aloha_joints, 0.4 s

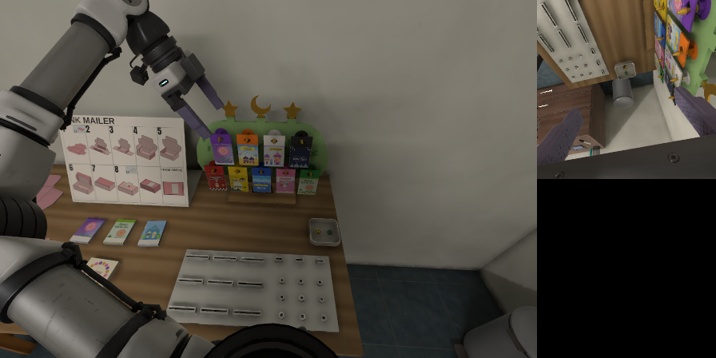R joints -71 104 66 84 48 103 63, 697 136 1154, -1 -49 -87, 100 -2 1, 110. Torso joints 607. Base. Camera 252 2 1403, 72 2 -69, 3 -100 0
[-1.246, 1.823, 1.151, 1.469, 0.840, 1.798, 1.102, 1.00, 0.607, 0.000, 0.000, 0.000]

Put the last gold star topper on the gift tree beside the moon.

[-1.313, 1.805, 1.117, 1.567, 0.807, 1.796, 1.066, 1.00, 0.607, 0.000, 0.000, 0.000]
